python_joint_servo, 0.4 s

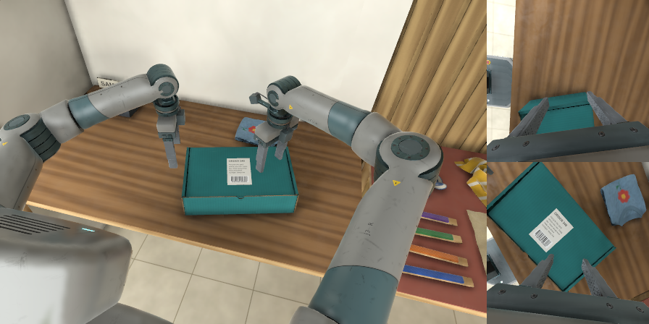R joints 103 24 -105 79 -78 77 -3, 722 -123 149, 8 7 -99, 83 -56 3, 71. L joints 83 29 -74 83 80 -101 -21, 699 176 134, 4 1 -100, 96 28 4, 96. Torso joints 648. Base. Camera 12 -185 840, 70 14 -70, 23 -97 3
right.servo_j([1.793, 0.422, -1.833, 1.374, -1.361, 1.345, -0.059])
right.gripper.move(0.071)
left.servo_j([1.456, 0.502, -1.285, 1.456, 1.404, -1.768, -0.367])
left.gripper.move(0.096)
torso.move(0.648)
base.move(0.000, 0.000, 0.000)

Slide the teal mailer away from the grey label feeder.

right.servo_j([1.763, 0.439, -1.809, 1.242, -1.350, 1.413, -0.514])
right.gripper.move(0.079)
left.servo_j([1.452, 0.506, -1.283, 1.472, 1.412, -1.775, -0.353])
